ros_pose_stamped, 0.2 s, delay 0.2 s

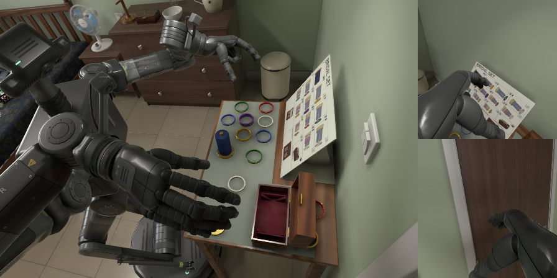R 397 -363 593, 83 1 -56, 30 -85 43, 96, tips 15 -12 123, 21 106 124, 4 106 125, -13 107 122, -28 104 102. L 513 99 436, 50 -54 -68, -75 -66 -2, 93, tips 15 8 124, 23 -98 126, 6 -102 125, -10 -40 66, -21 -39 60. Camera 430 -557 915, -8 64 -76, 98 -9 -18
right_pose: {position: {x: 0.3972, y: -0.3634, z: 0.5932}, orientation: {x: 0.848, y: 0.244, z: 0.454, w: 0.125}}
right_gripper: {position: 0.0960}
right_thumb: {thumb_x: 0.0149, thumb_y: -0.0120, thumb_z: 0.1231}
right_index: {index_x: 0.0211, index_y: 0.1056, index_z: 0.1242}
right_middle: {middle_x: 0.0039, middle_y: 0.1063, middle_z: 0.1253}
right_ring: {ring_x: -0.0126, ring_y: 0.1067, ring_z: 0.1216}
right_little: {little_x: -0.0282, little_y: 0.1043, little_z: 0.1022}
left_pose: {position: {x: 0.5128, y: 0.0989, z: 0.4361}, orientation: {x: 0.832, y: -0.382, z: 0.371, w: 0.156}}
left_gripper: {position: 0.0932}
left_thumb: {thumb_x: 0.0151, thumb_y: 0.0081, thumb_z: 0.1239}
left_index: {index_x: 0.0231, index_y: -0.0980, index_z: 0.1255}
left_middle: {middle_x: 0.0061, middle_y: -0.1022, middle_z: 0.1253}
left_ring: {ring_x: -0.0100, ring_y: -0.0399, ring_z: 0.0662}
left_little: {little_x: -0.0211, little_y: -0.0392, little_z: 0.0602}

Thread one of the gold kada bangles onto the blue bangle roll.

right_pose: {position: {x: 0.3971, y: -0.3628, z: 0.5931}, orientation: {x: 0.848, y: 0.244, z: 0.454, w: 0.125}}
left_pose: {position: {x: 0.5072, y: 0.1263, z: 0.3591}, orientation: {x: 0.826, y: -0.401, z: 0.364, w: 0.155}}
left_gripper: {position: 0.0753}
left_thumb: {thumb_x: 0.0151, thumb_y: -0.0076, thumb_z: 0.1264}
left_index: {index_x: 0.0229, index_y: -0.0906, index_z: 0.1264}
left_middle: {middle_x: 0.0061, middle_y: -0.0934, middle_z: 0.1262}
left_ring: {ring_x: -0.0101, ring_y: -0.0399, ring_z: 0.0641}
left_little: {little_x: -0.0213, little_y: -0.0392, little_z: 0.0587}
